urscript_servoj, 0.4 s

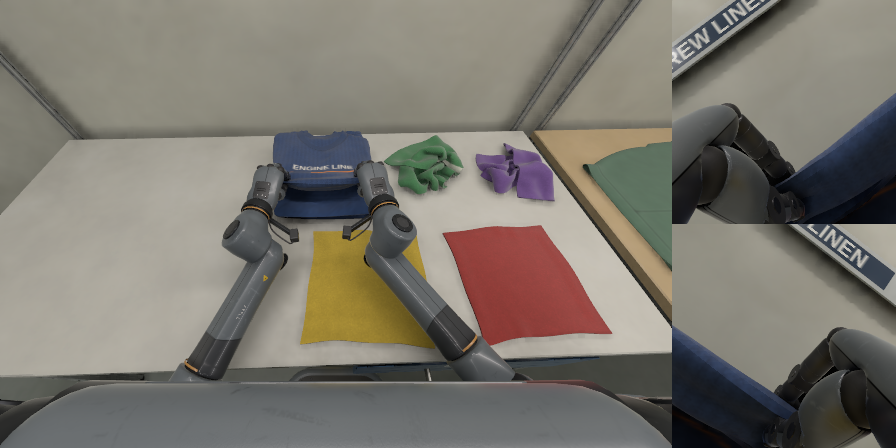R joints 2 16 -33 104 -55 -29 69, 601 -63 930, 74 12 -66, 66 11 75, 4, tips 16 32 125, 24 54 126, 6 52 127, -13 47 121. L joints -7 12 -23 109 -45 -20 53, 594 135 927, 74 -9 -66, -66 8 -75, 3, tips 17 -34 124, 24 -53 126, 6 -53 126, -13 -48 122. Torso joints 657. Base. Head 0 55. Camera 122 0 1401, 57 0 -82, 0 -100 0
servoj([0.0282, 0.2869, -0.5818, 1.8113, -0.9566, -0.4984, 1.2085]) # right
rq_move(244) # right
set_thumb([0.016, 0.032, 0.125]) # right
set_index([0.024, 0.054, 0.126]) # right
set_middle([0.006, 0.052, 0.127]) # right
set_ring([-0.013, 0.047, 0.121]) # right
servoj([-0.1259, 0.2049, -0.3936, 1.8965, -0.7810, -0.3488, 0.9205]) # left
rq_move(248) # left
set_thumb([0.017, -0.034, 0.124]) # left
set_index([0.024, -0.053, 0.126]) # left
set_middle([0.006, -0.053, 0.126]) # left
set_ring([-0.013, -0.048, 0.122]) # left
set_torso([0.657])
set_base([0.000, 0.000, 0.0000])
set_head([-0.0006, 0.9591])

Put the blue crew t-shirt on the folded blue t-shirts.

servoj([-0.1004, 0.2449, -0.5439, 1.7965, -1.2064, -0.3822, 1.3710]) # right
rq_move(255) # right
set_thumb([0.023, 0.079, 0.100]) # right
set_index([0.022, 0.026, 0.112]) # right
set_middle([0.006, 0.035, 0.117]) # right
set_ring([-0.012, 0.042, 0.118]) # right
servoj([-0.2557, 0.1119, -0.3360, 1.8574, -1.1081, -0.1701, 1.1501]) # left
rq_move(255) # left
set_thumb([0.024, -0.079, 0.100]) # left
set_index([0.022, -0.025, 0.111]) # left
set_middle([0.006, -0.039, 0.118]) # left
set_ring([-0.012, -0.042, 0.118]) # left
set_base([0.000, 0.000, -0.0002])
